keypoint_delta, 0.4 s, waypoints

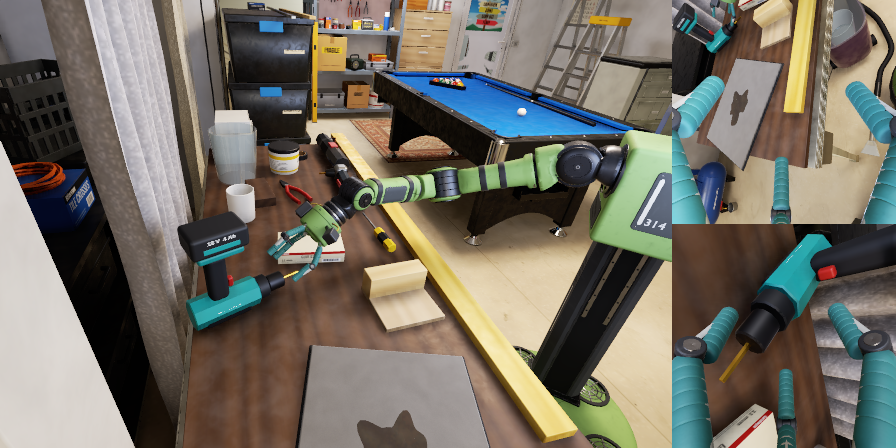R -96 498 646, -71 53 -47, -37 -84 -39, 81. L 567 300 302, -64 49 59, 75 22 63, 102. Camera 581, 3 52 85, 100 -5 0

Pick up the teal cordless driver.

R457532471500501500500501500 L500500500
